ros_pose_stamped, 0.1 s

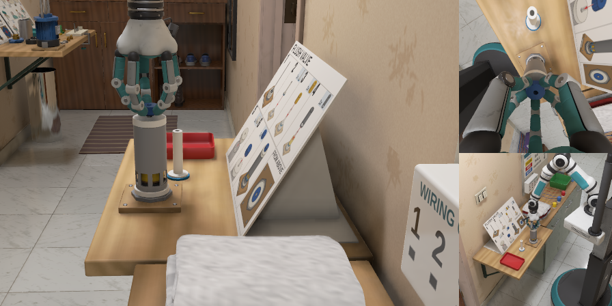R 461 192 923, 0 -1 -100, 44 -90 0, 27, tips 0 -22 146, 22 -6 146, 12 17 146, -13 17 146, -20 -8 146. Camera 758 -690 1157, -16 93 -33, 98 18 2
pose: {position: {x: 0.4611, y: 0.1925, z: 0.9234}, orientation: {x: 0.974, y: 0.226, z: -0.001, w: 0.002}}
gripper: {position: 0.0272}
thumb: {thumb_x: 0.0000, thumb_y: -0.0223, thumb_z: 0.1458}
index: {index_x: 0.0218, index_y: -0.0060, index_z: 0.1461}
middle: {middle_x: 0.0122, middle_y: 0.0175, middle_z: 0.1461}
ring: {ring_x: -0.0126, ring_y: 0.0169, ring_z: 0.1463}
little: {little_x: -0.0203, little_y: -0.0075, little_z: 0.1458}

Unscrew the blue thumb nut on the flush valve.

pose: {position: {x: 0.4613, y: 0.1926, z: 0.9243}, orientation: {x: 0.898, y: 0.439, z: -0.001, w: 0.003}}
gripper: {position: 0.0124}
thumb: {thumb_x: 0.0000, thumb_y: -0.0096, thumb_z: 0.1392}
index: {index_x: 0.0008, index_y: -0.0010, index_z: 0.1341}
middle: {middle_x: 0.0006, middle_y: 0.0002, middle_z: 0.1343}
ring: {ring_x: 0.0004, ring_y: 0.0000, ring_z: 0.1343}
little: {little_x: -0.0012, little_y: 0.0005, little_z: 0.1348}
